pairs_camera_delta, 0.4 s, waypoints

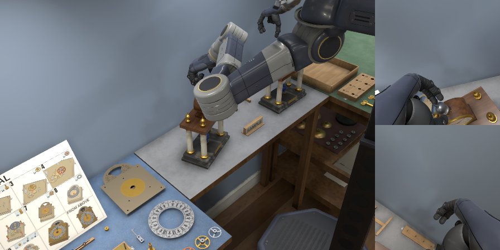R 345 -392 1629, 6 77 64, -68 -43 59, 56, tips 15 11 125, 24 82 125, 6 82 125, -10 40 66, -22 39 59. L 56 -144 1356, 6 77 64, 91 22 -36, 26, tips 15 -26 124, 23 -68 125, 6 -67 125, -10 -40 66, -21 -39 60. Base. Camera 1889, -7 -77 -63

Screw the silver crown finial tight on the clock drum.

R: position x=+0 y=+0 z=+1 grip=+1 thumb thumb_x=+0 thumb_y=+0 thumb_z=+0 ring ring_x=+0 ring_y=+0 ring_z=+0 little little_x=+0 little_y=+0 little_z=+0 | L: position x=+0 y=-1 z=+1 rotation rx=-1.4 ry=-11.9 rz=-9.8 grip=+1 thumb thumb_x=+0 thumb_y=+0 thumb_z=+0 index index_x=+0 index_y=+1 index_z=+0 middle middle_x=+0 middle_y=+0 middle_z=+0 ring ring_x=+0 ring_y=+0 ring_z=+0 little little_x=+0 little_y=+0 little_z=-1 | base forward=+0 left=+0 turn_left=+0.0
